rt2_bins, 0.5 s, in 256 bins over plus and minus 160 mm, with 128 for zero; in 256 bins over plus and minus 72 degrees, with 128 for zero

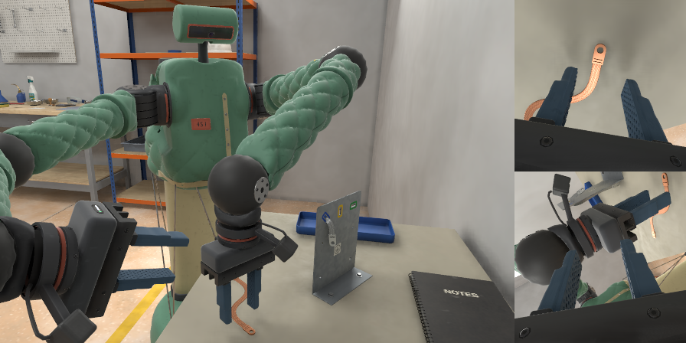R 953 -305 185, -33 88 -36, -4 -39 -92, 40. L 893 -192 38, 0 0 -100, 29 -96 0, 45. Camera 1348 -365 409, -88 39 -28, 41 91 0

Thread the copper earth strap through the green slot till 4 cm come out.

0 128 129 128 128 128 128 162 130 131 127 128 128 128 150
